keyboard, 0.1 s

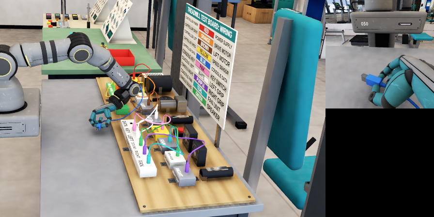R -198 718 1497, -1 71 -71, -100 0 2, 3, tips 15 27 91, 15 48 92, 5 38 56. Base. Camera 1542, 3 38 92, 100 -7 0

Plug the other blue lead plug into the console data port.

> r3 x3
